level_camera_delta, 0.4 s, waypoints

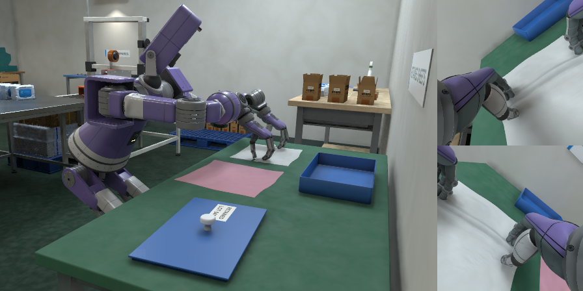R 178 370 1355, 3 100 -2, 92 -3 -39, 31, tips 14 19 125, 21 66 125, 4 64 125, -12 62 122. L 257 370 1530, 3 100 0, -92 3 40, 27, tips 14 -21 125, 21 -63 125, 4 -64 125, -13 -65 121. Base. Camera 386, 1 24 97, 100 -3 0

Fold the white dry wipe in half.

R506502497500500500480t501503500i500492500m500492500r500490499 L507502498500500500483t501490500i500507500m500508500r500508500 B500500500
